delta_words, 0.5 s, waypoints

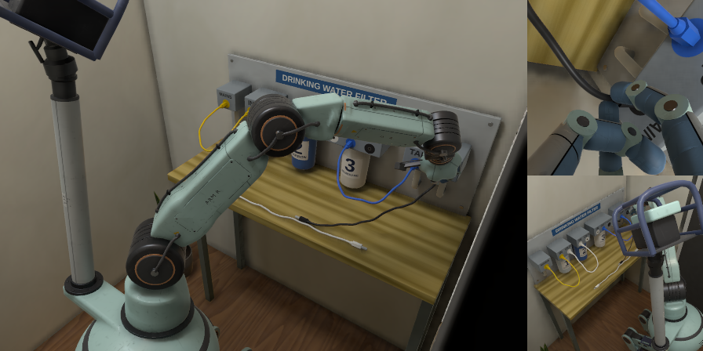R 447 623 855, 35 80 49, 45 -60 66, 15, tips 0 28 100, 9 -1 147, -9 -1 147. Base. Camera 821, -1 58 81, 100 1 0

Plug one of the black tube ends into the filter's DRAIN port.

R right 10 up 2 away 14 tipaway 0 open 6t500500499i499513501m501512501 B500500500
